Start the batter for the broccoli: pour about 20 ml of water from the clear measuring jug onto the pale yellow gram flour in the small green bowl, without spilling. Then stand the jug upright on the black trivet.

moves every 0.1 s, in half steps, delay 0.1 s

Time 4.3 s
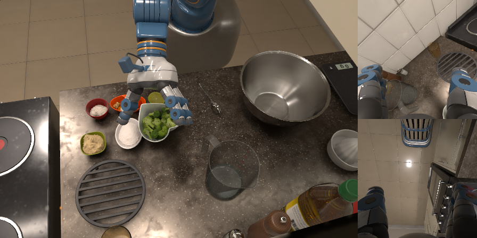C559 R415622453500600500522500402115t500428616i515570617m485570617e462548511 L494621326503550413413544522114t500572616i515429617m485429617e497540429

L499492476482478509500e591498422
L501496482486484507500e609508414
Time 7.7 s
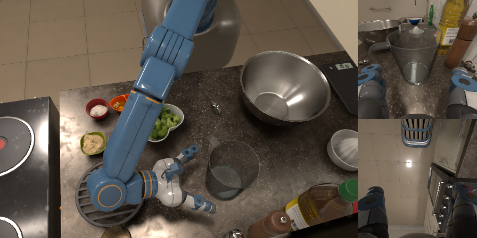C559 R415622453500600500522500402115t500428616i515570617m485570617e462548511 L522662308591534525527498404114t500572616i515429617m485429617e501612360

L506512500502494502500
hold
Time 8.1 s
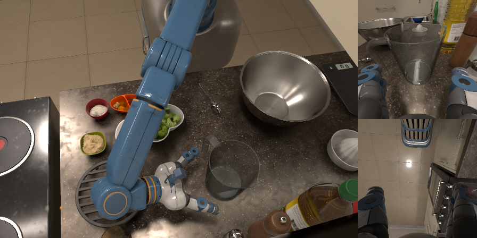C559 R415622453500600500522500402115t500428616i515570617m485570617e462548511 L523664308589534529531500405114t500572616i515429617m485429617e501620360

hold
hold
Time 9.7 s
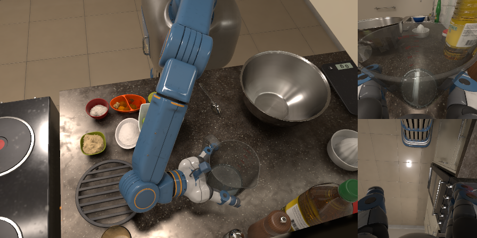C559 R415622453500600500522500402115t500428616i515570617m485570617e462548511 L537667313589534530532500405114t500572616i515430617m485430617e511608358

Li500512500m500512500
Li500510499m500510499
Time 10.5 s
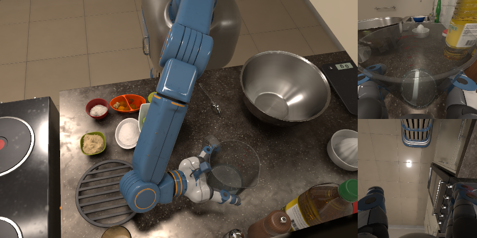C559 R415622453500600500522500402115t500428616i515570617m485570617e462548511 L537667313589534530532500405106t500568618i515438617m484441618e511608358

Li500524502
Lm501523501
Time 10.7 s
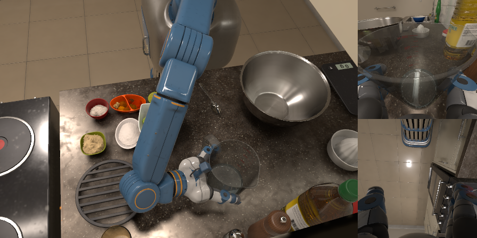C559 R415622453500600500522500402115t500428616i515570617m485570617e462548511 L537667313589534530532500405104t500566618i515437617m484440618e511608358

hold
L498494502
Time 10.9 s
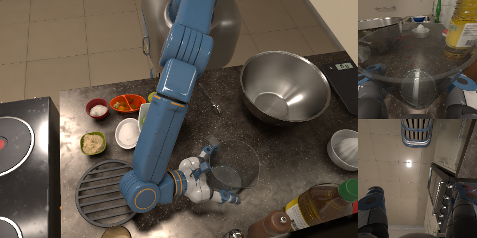C559 R415622453500600500522500402115t500428616i515570617m485570617e462548511 L537667313589534530532500405104t500566618i515437617m484440618e511608358

L496484504
L486472509500502500500
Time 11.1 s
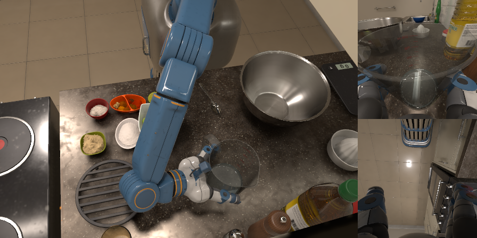C559 R415622453500600500522500402115t500428616i515570617m485570617e462548511 L537667313589534530532500405104t500566618i515437617m484440618e511608358

L473462517502506502500
L453456530506512504500
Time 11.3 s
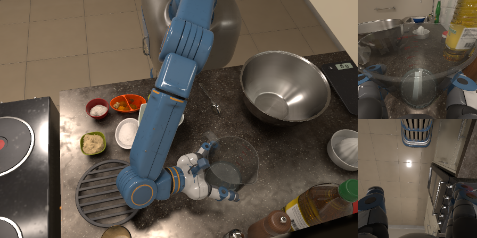C559 R415622453500600500522500402115t500428616i515570617m485570617e462548511 L535663314589534529531500405104t500566618i515437617m484440618e511605359

L438454540512518508500
L426456547516522509500t500480505i500525502e473430527
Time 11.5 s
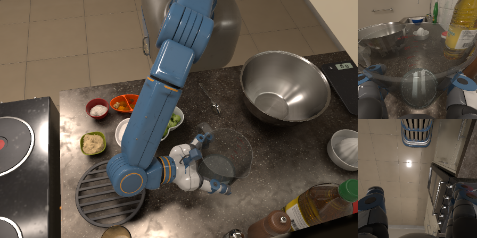C559 R415622453500600500522500402115t500428616i515570617m485570617e462548511 L529659318590535525525504403104t500566618i515437617m484440618e510598361

L422460549520522509500e465436531
L418464551520522509500
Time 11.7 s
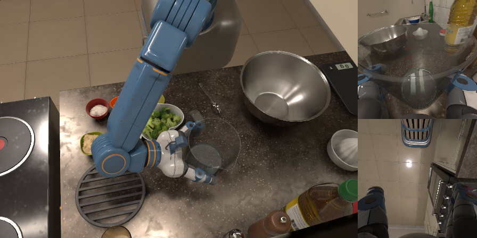C559 R415622453500600500522500402115t500428616i515570617m485570617e462548511 L523655322591537521518509402104t500566618i515437617m484440618e507590364

L418470551520524509500
L418474553522524507500e461464532
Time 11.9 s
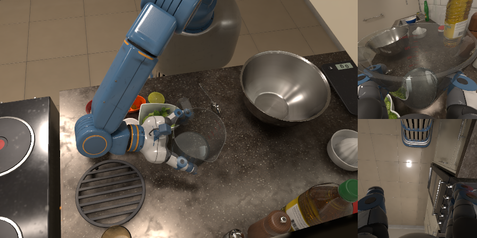C559 R415622453500600500522500402115t500428616i515570617m485570617e462548511 L512650329591539514507519402104t500566618i515438618m484441618e504584367

L416476553524524507500e457470532
L416480553524524507500e457476530
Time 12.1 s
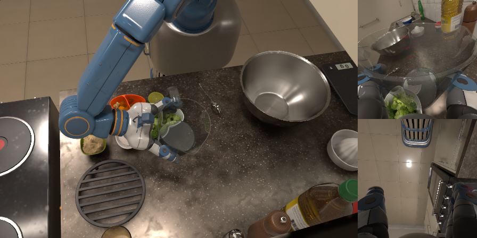C559 R415622453500600500522500402115t500428616i515570617m485570617e462548511 L503648335591540509497528404104t500566618i515438618m484441618e500579370

L420486551524526505500e457482530
L424490549524526503500e457488528
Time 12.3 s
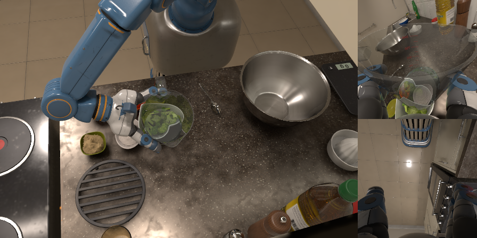C559 R415622453500600500522500402115t500428616i515570617m485570617e462548511 L494646341591542504487536408104t500566618i515438618m484441618e496576374

L426492549524526503500t500481505i500525501m502523501e455492528
L430494547526526501500e459496526
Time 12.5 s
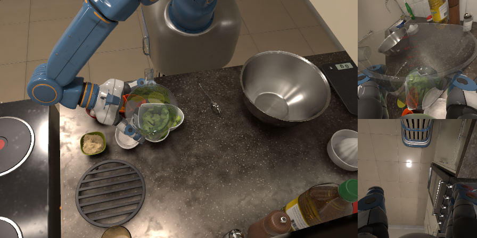C559 R415622453500600500522500402115t500428616i515570617m485570617e462548511 L485645346590543498477544413104t500566618i515438618m484441618e491575377

L436498543526526499500e459500526
L441502538524524499500e459502526
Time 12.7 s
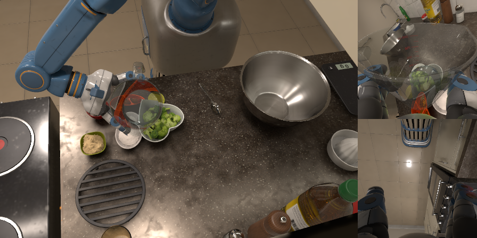C559 R415622453500600500522500402115t500428616i515570617m485570617e462548511 L480645350590543494471550419104t500567618i515438618m484441618e486574380

L445506536524524499500e463506523
L451508534526524497500e463508523
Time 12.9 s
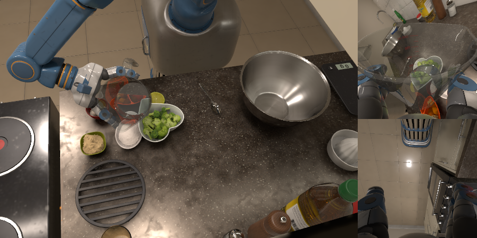C559 R415622453500600500522500402115t500428616i515570617m485570617e462548511 L472645356589544489462559429105t500567618i515438618m484441618e482575383

L455510532526524495500e463510521
L461514528526524493500e467512519
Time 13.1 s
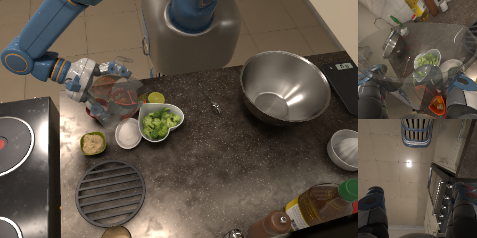C559 R415622453500600500522500402115t500428616i515570617m485570617e462549511 L466647359589544485457567439105t500567618i515438618m484441618e478576386

L469518523524524493500e469512521
L477520517522522493500e473512519
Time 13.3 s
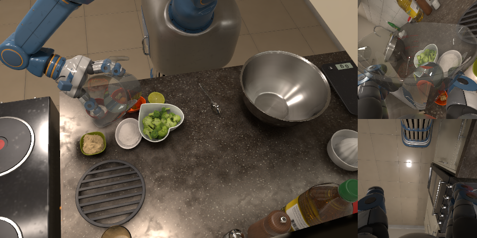C559 R415622453500600500522500402115t500428616i515570617m485570617e462548511 L463648362588543482454572447105t500567618i515438618m484441618e474577388

L485518515520518493500
R502498500 L490516510518516493500
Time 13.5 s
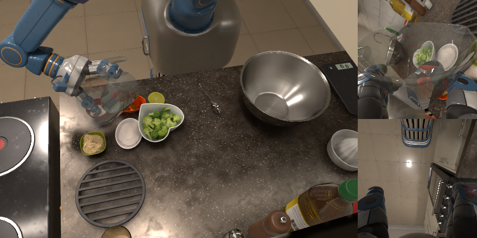C559 R415622453500600500522500402115t500428616i515570617m485570617e462549511 L460651364588542477452578460105t500567618i515438618m484441618e471578390

L494516506516514493500
L496516504514510493500
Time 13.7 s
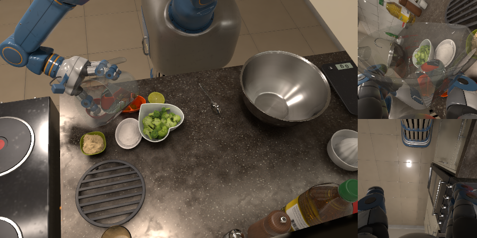C559 R415622453500600500522500402115t500428616i515570617m485570617e462548511 L459653365588541475452582468105t500567618i515438618m484441618e469580390

L498514502512506496500
L500510500510502496500t500482505m503523501
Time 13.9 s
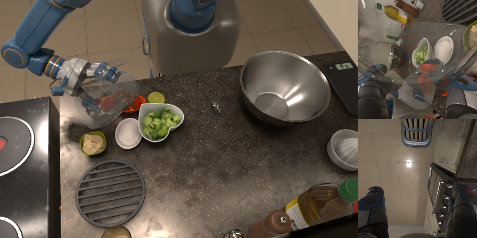C559 R415622453500600500522500402115t500428616i515570617m485570617e462548511 L459655365588540474453584474105t500567618i515438618m484441618e468581390

L500506500506500496500
Le492502506
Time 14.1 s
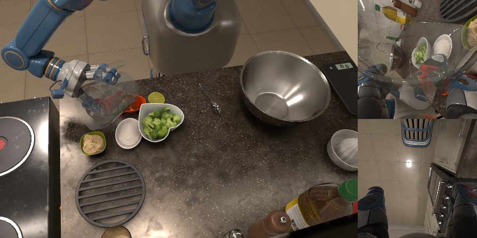C559 R415622453500600500522500402115t500428616i515570617m485570617e462548511 L458656365588540475455586477105t500568618i515439618m485442618e468583390

hold
L500498502
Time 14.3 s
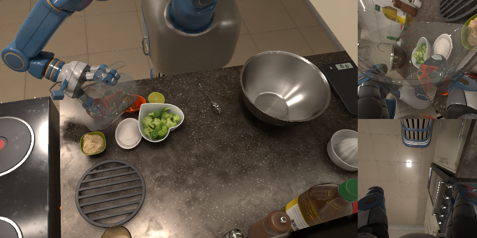C559 R415622453500600500522500402115t500428616i515570617m485570617e462548511 L458656365588539475455586477105t500568617i515439618m485442618e467583390

hold
hold
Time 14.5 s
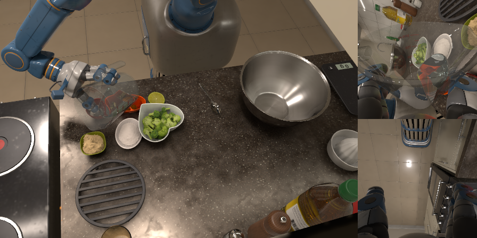C559 R415622453500600500522500402115t500428616i515570617m485570617e462548511 L458656365588539475455586477105t500568617i515439618m485442619e467583391

hold
hold
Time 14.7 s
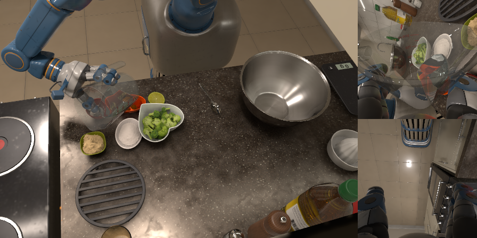C559 R415622453500600500522500402115t500428616i515570617m485570617e462548511 L458656365588539475455586477105t500568617i515439618m485442619e467583391

hold
hold
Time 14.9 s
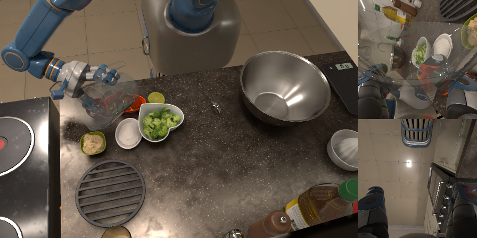C559 R415622453500600500522500402115t500428616i515570617m485570617e462548511 L458656365588539475455586477105t500568617i515439618m485442619e467583391

hold
hold
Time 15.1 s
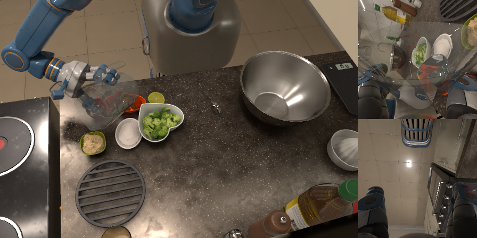C559 R415622453500600500522500402115t500428616i515570617m485570617e462548511 L458656365588539475455586477105t500568617i515439618m485442619e467583391

hold
hold
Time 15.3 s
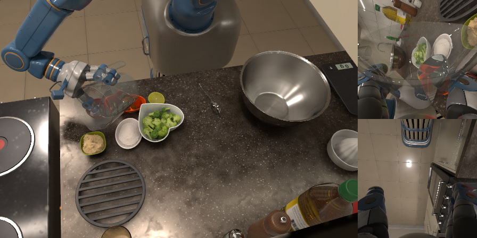C559 R415622453500600500522500402115t500428616i515570617m485570617e462548511 L458656365588539475455586477105t500568617i515439618m485442619e467583391

L502500500504500498500
L502502498506500498500i498523501
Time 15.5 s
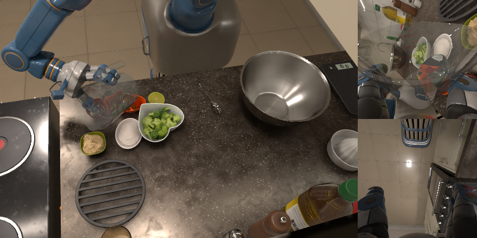C559 R415622453500600500522500402115t500428616i515570617m485570617e462548511 L458656365588539475455586477105t500568617i515439618m485442619e467583391

L502502496506500498500
L502502496506500496500
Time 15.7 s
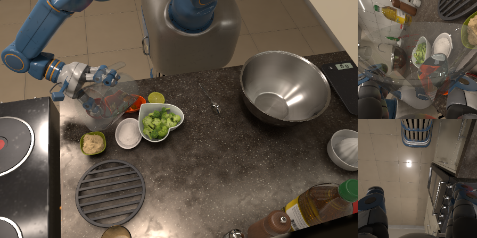C559 R415622453500600500522500402115t500428616i515570617m485570617e462548511 L458657365589539476456587479105t500568617i515439618m485442619e467584390

L502504496508500496500
L500504498508500496500e492508504
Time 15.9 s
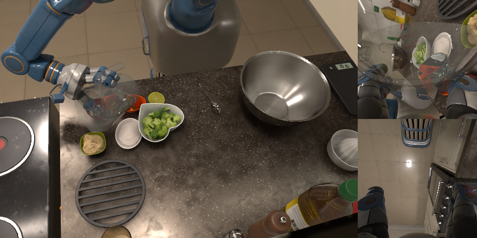C559 R415622453500600500522500402115t500428616i515570617m485570617e462548511 L459657364589538477457588481105t500568617i515439618m485442619e467585390

L500498498506500496500
L500494498506500496500e492500510
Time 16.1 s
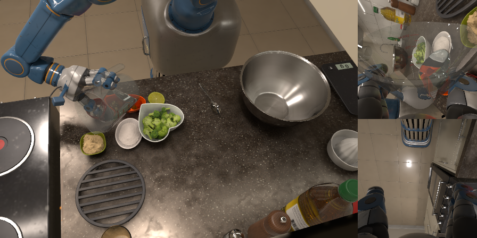C559 R415622453500600500522500402115t500428616i515570617m485570617e462548511 L459658364590538478458589483105t500568617i515439618m485442619e466586390

L500494498
L500496500504500498500
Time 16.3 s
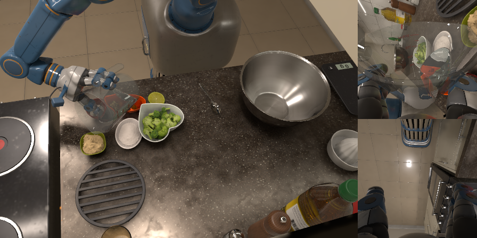C559 R415622453500600500522500402115t500428616i515570617m485570617e462548511 L458657364591537479460590486105t500568617i515439618m485442619e465586391

L500496500
Lt500482505
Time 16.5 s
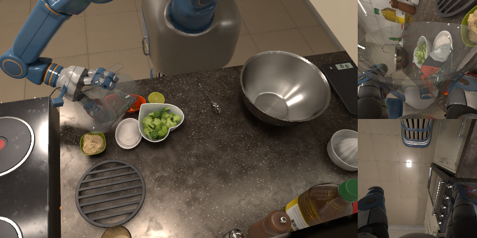C559 R415622453500600500522500402115t500428616i515570617m485570617e462549511 L458657364591537479460591486105t500568617i515439618m485442619e465586391

hold
hold
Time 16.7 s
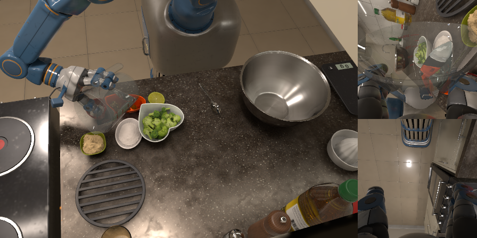C559 R415622453500600500522500402115t500428616i515570617m485570617e462549511 L458657364591537480460591487105t500568617i515439618m485442619e465586391

L500498500502500500500
hold
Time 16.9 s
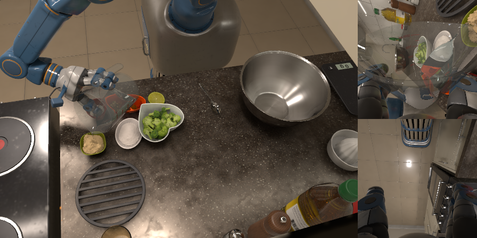C559 R415622453500600500522500402115t500428616i515570617m485570617e462549511 L458657364591537480460591487104t500569617i515440618m485443619e465586391

hold
L502496500
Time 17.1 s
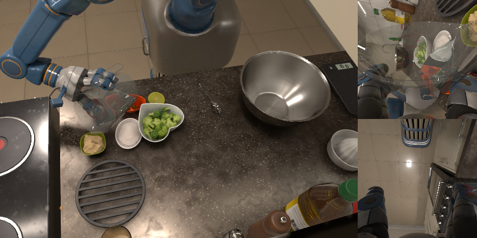C559 R415622453500600500522500402115t500428616i515570617m485570617e462549511 L458657364591537480460591488104t500569617i515440618m485443619e465586391

hold
L500498500500500498500
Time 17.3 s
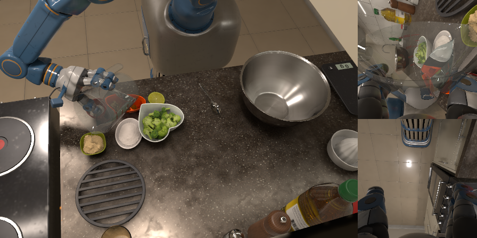C559 R415622453500600500522500402115t500428616i515570617m485570617e462549511 L458657363591537480460591488104t500569617i515440618m485443619e465586391

L500498500
hold
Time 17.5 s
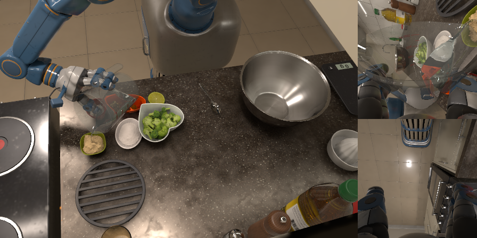C559 R415622453500600500522500402115t500428616i515570617m485570617e462549511 L458657363591536480461591488104t500569617i515440618m485443619e465586391

hold
L500498502502500500500
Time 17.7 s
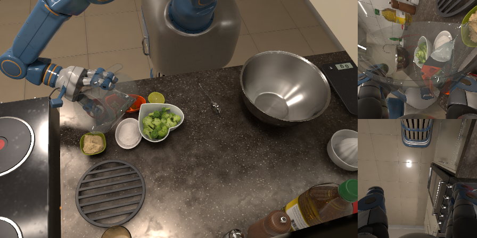C559 R415622453500600500522500402115t500428616i515570617m485570617e462549511 L458656363591536480461591488104t500569617i515440618m485443619e465586391

hold
L500498500
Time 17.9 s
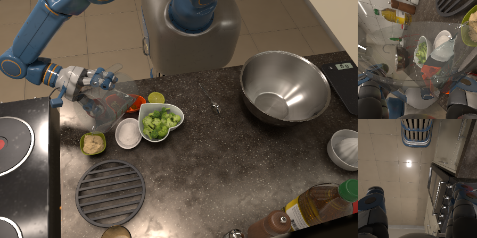C559 R415622453500600500522500402115t500428616i515570617m485570617e462549511 L458656364591536480461591488104t500569617i515440618m485443619e465586391

hold
hold
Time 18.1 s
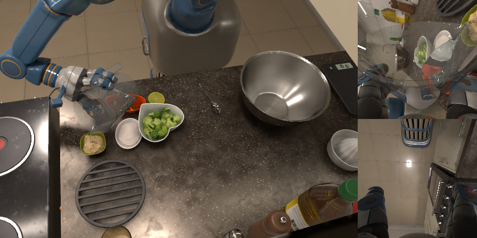C559 R415622453500600500522500402115t500428616i515570617m485570617e462549511 L458656363591536480461591488104t500569617i515440618m485443619e465586391

hold
hold
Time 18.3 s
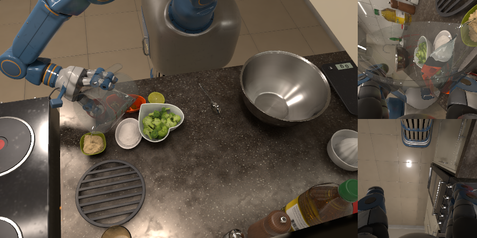C559 R415622453500600500522500402115t500428616i515570617m485570617e462549511 L458656363591536480461591488104t500569617i515440618m485443619e465586391

L502496500502500498500
hold
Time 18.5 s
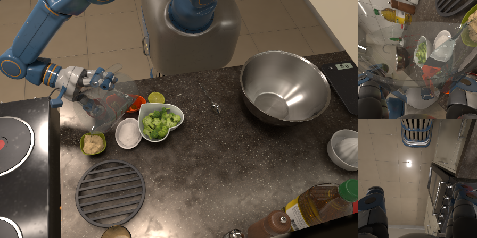C559 R415622453500600500522500402115t500428616i515570617m485570617e462549511 L458656363591536480461591488104t500569617i515440618m485443619e465586391

L500498500
hold
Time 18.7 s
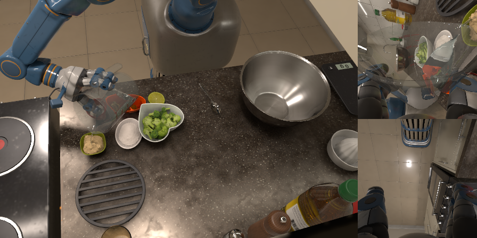C559 R415622453500600500522500402115t500428616i515570617m485570617e462549511 L458656363591536480462592489104t500569617i515440618m485443619e465586391

hold
hold
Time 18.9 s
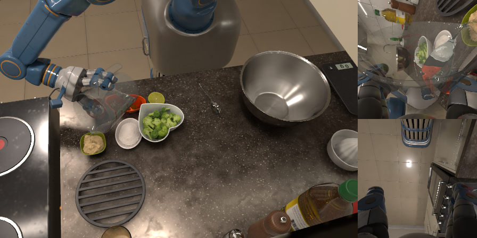C559 R415622453500600500522500402115t500428616i515570617m485570617e462549511 L458656363591536480462592489104t500569617i515440618m485443619e465587391

L502502502496500502500
L504504504490500504500
